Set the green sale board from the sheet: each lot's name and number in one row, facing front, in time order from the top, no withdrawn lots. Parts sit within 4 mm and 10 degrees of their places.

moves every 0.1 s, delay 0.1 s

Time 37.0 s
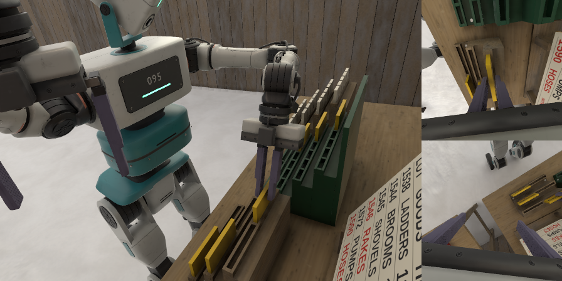C531 R443554323500600500594500533128e376520333 L514614372482594471585500448009e544562464

hold
hold
L500497500
L500490500
L500480500
L500469500
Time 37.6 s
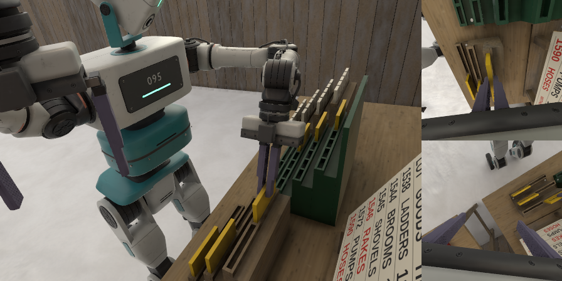C531 R443554323500600500594500533128e376520333 L514608372482594471585500448009e544560463

L501464503
L504467510
L509479521
L514496533
L518509541
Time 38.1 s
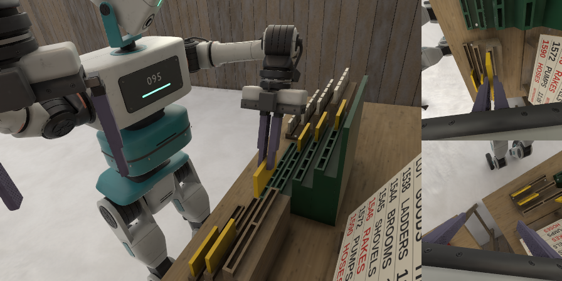C531 R443555323500600500594500533128e376520333 L518596380482594470585500448009e547555471

L519516545e511510547
L518518545e507508549
L518518545
L519518545
L519518545
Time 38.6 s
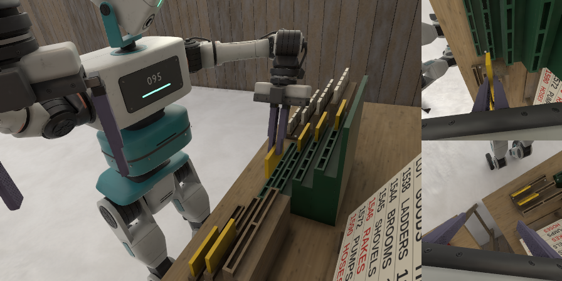C531 R443554323500600500594500533128e376520333 L529607408482594470585500448009e549561498

L518518545
L518518545
L519518545
L519518545
L519518545
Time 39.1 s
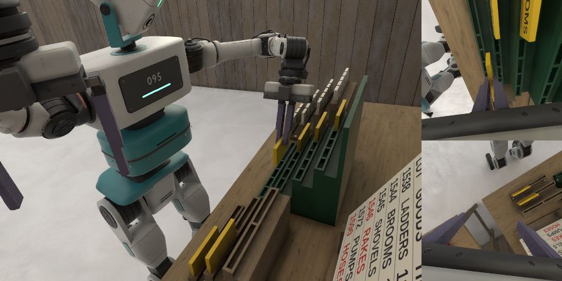C531 R443554323500600500594500533128e376520333 L538616430482594470585500448009e542564524

L519518545
L518518544
L518519544
L517520540
L513522531
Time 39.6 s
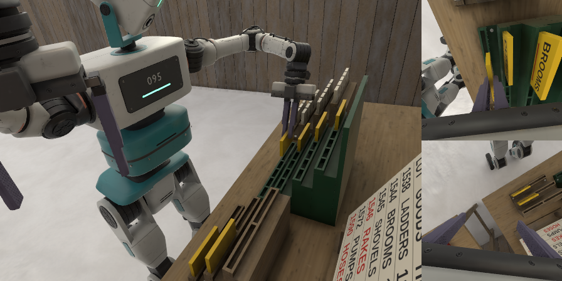C531 R443554323500600500594500533128e376520333 L548626454482594470585500448009e530561543

L508521521
L505517511
L502511504
L500505501
hold
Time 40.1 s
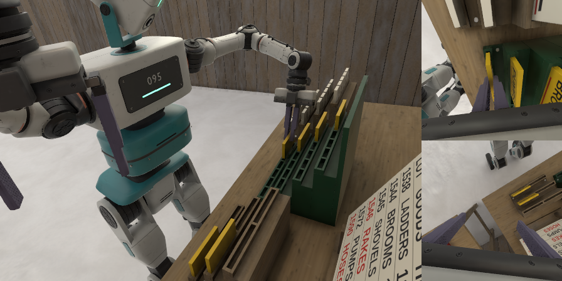C531 R443554323500600500594500533128e376520333 L550634460482594471585500448009e528560546

hold
L500500499
L500502499
L500504499
L500505500
L500505500
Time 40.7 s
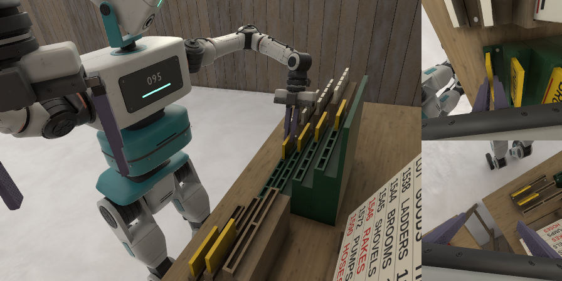C531 R443554323500600500594500533128e376520333 L550635460482594471585500448009e528561546

L500506500
L500506500
L500506500
L500505500
L500503500
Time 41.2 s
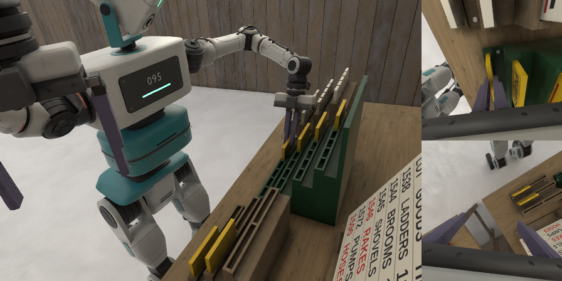C531 R443554323500600500594500533128e376520333 L550638460482594471585500448009e528561545

hold
hold
L500501500500500500515
hold
hold
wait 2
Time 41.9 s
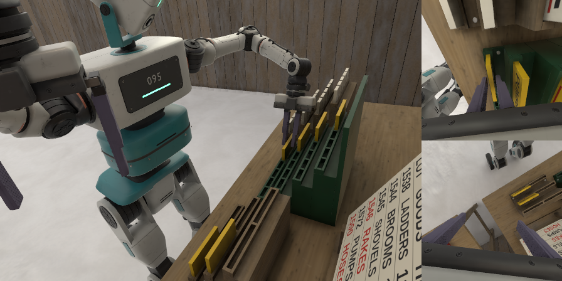C531 R443554323500600500594500533128e376520333 L550639460482594471585500448024e528561545

hold
L500497500
L500491500
L501481500
L502469502502500499500
L506460506504500498500
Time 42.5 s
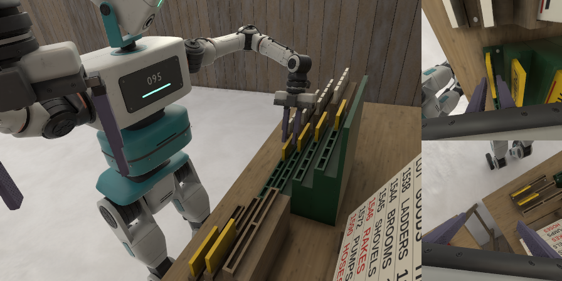C531 R443554323500600500594500533128e376520333 L550633460482594471585500448024e528560546

L515458514507500496500
L524462523509500495500
L530469529509500495500
L534475532509500494500
L537479534509501494500
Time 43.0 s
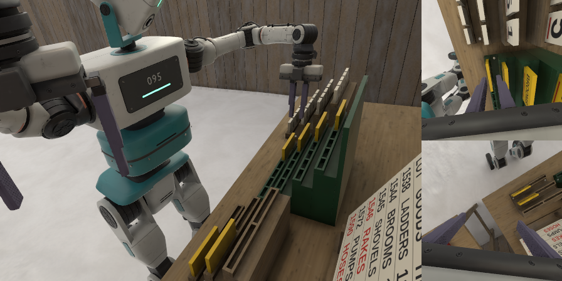C531 R443554323500600500594500533128e376520333 L561613471490598484585500448024e529559545

L538481535510501494500e506497494
L539482536510500494500e507497493
L539483536510500494500e507498493
Re500500501 L539485536509500494500e506498492
L538491534508500494500
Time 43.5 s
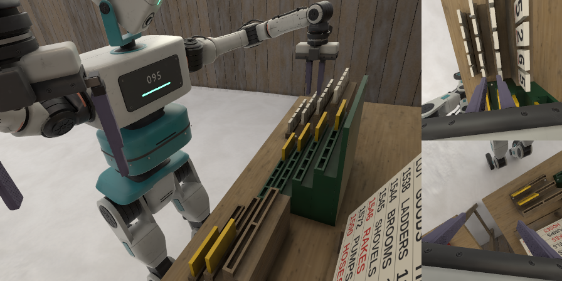C531 R443555323500600500594500533128e376520333 L584602493501600503585500448024e532557541

L533503530506500496500
L525516523
L515528513502500498500
L507530506501500498500
L502523502
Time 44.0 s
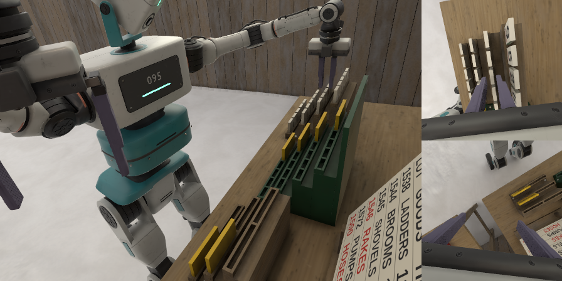C531 R443554323500600500594500533128e376520334 L595609503505599509585501448024e532558541

L500514500
L500506500
hold
hold
L500500499500500500476
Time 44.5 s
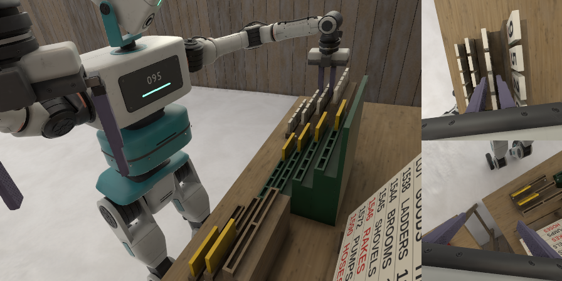C531 R443554323500600500594500533128e376520334 L595614504505599509585500448024e532559541

hold
L500500500
hold
hold
L500494500
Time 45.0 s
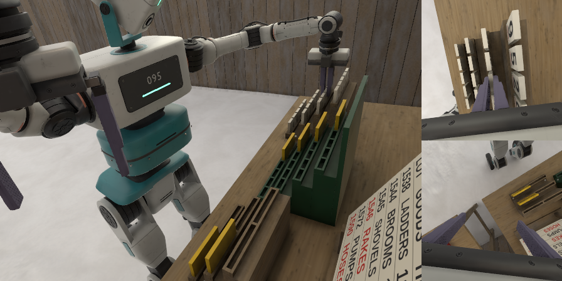C531 R443554323500600500594500533128e376520334 L595614504505599509585500448009e532559541

L500486500
L500472499
L500461500
L500456498
Re500501500 L499458494e509489488
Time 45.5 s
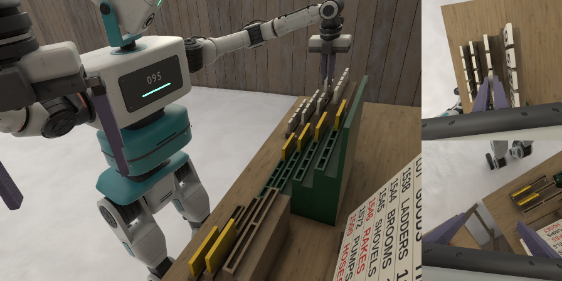C531 R443554323500600500594500533128e376520334 L595596503506599508585500448009e534557538

L494468481e508484487
L489478465e508482485
L486488454e509485483
L485491450e512489477
L484493448e513490473
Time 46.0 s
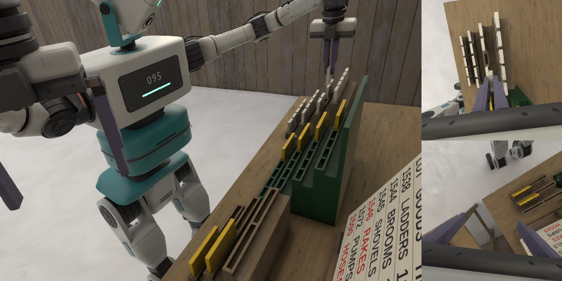C531 R443554323500600500594500533128e376520334 L590586484506599509585500448009e540549529

L485494448e511490473
L485494448e510486471
L484493448e507480470
L484493448e504474469
L484493448e502472466
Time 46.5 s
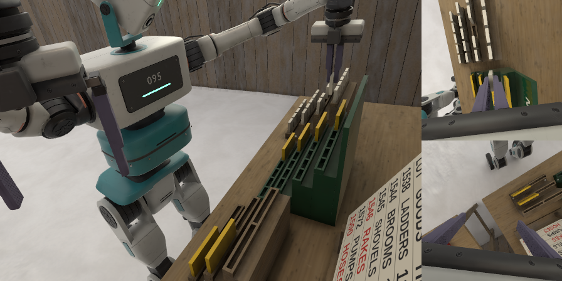C531 R443554323500600500594500533128e376520334 L581582453506599510585500448009e545539512

L485493448e501478463
L485493448e501485459
L485494450
L486497453
L489508464
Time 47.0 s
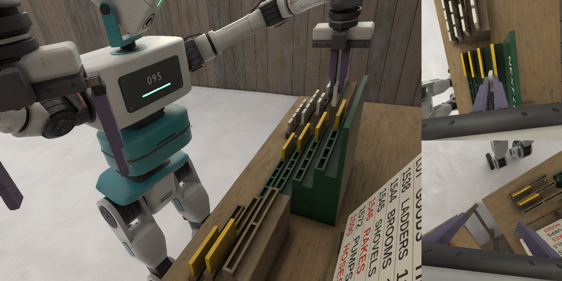C531 R443554323500600500594500533128e376520334 L574580428505599509585500448009e545531490

L493520477
L497530489
L499535497e504512503
L500530500
L500520500
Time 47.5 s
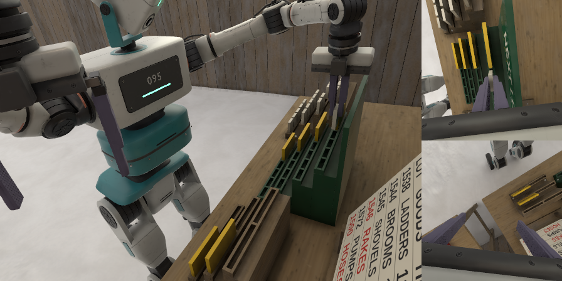C531 R443555323500600500594500533128e376520334 L572594421505599509585500448009e547537487

L500510500
hold
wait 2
L500501500
L500502500
L500504500
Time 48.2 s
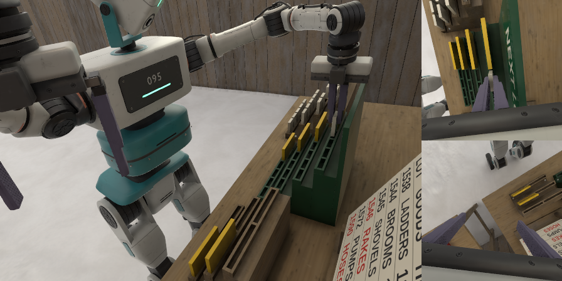C531 R443554323500600500594500533128e376520334 L572597421505599509585500448009e547538487

L500505500
L500506500
L500506500
L500506500
L500505500
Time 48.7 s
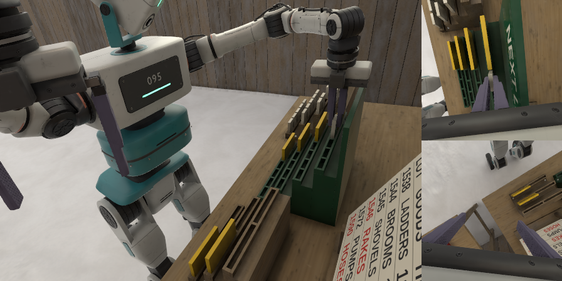C531 R443554323500600500594500533128e376520334 L572600421505599509585500448009e547540487

L500505500
hold
hold
L500500500500500500515
hold
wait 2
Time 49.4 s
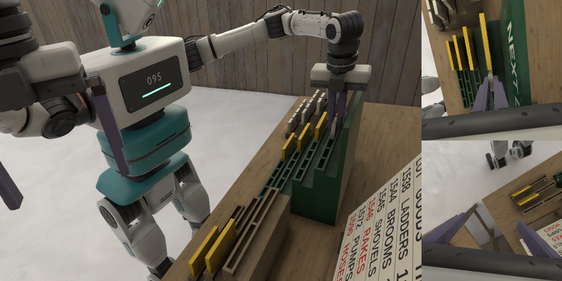C531 R443554323500600500594500533128e376520334 L572602421505599509585500448009e547540487

hold
hold
hold
L500495500
L501487501
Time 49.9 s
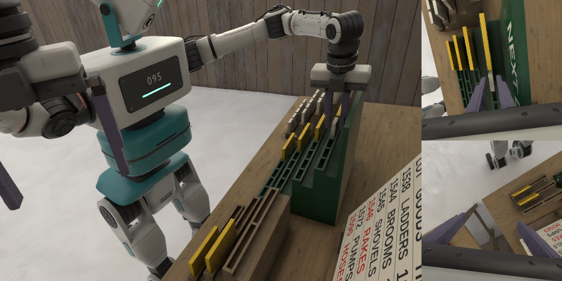C531 R443554323500600500594500533128e376520334 L572601421505599509585500448024e547540487

L504479508
L509473518
L516478532e498492525
L521489543e499497533
L524497549e498502537
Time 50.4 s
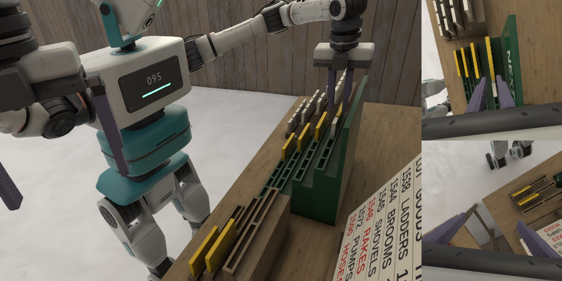C531 R443554323500600500594500533128e376520334 L578590434506599509585500448024e547537497

L524500549
L524500549
L525500549
L525500550
L524500550
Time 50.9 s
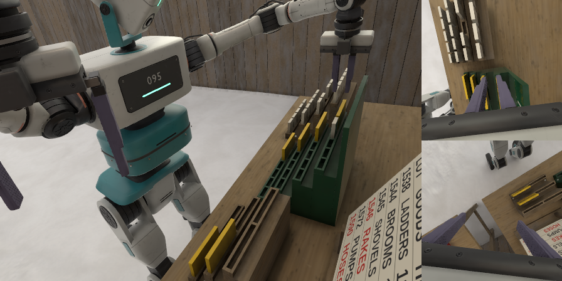C531 R443554323500600500594500533128e376520334 L592590464505600508585500448024e544541515

L524500549e493503522
L524500549
L525499549
L525500549
L524502549
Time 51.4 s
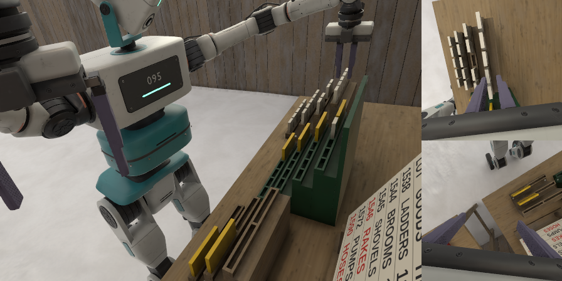C531 R443554323500600500594500533128e376520334 L604590489505600508585500448024e541543524

L523505548
L519514539
L513524526
L508524514
L503518504e500502503
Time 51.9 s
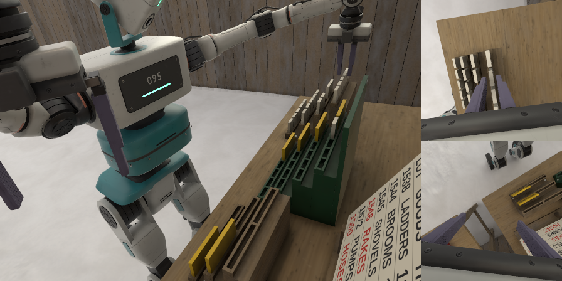C531 R443554323500600500594500533128e376520334 L613600507505600509585500448024e540547527

L501510500
L500504499
hold
hold
L500499500500500500476
hold
